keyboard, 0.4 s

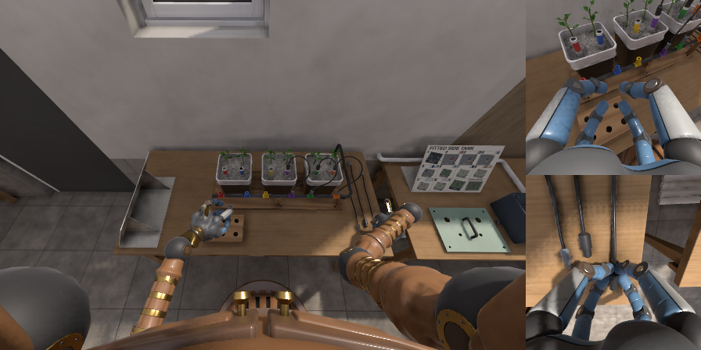R 591 1104 359, 0 100 5, 68 3 -73, 13, tips 0 -11 179, 13 3 179, 3 22 177, -21 -3 176. L -167 872 379, 36 58 73, 81 -58 6, 36, tips 0 28 179, 28 0 179, 0 -27 179, -28 0 179. Base. Head 0 57. Camera 1116, 0 84 54, 100 0 0

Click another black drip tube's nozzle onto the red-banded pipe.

R> r72 s14 i9 l1 x13 L> d7 f15 s2 k3 e5 j4
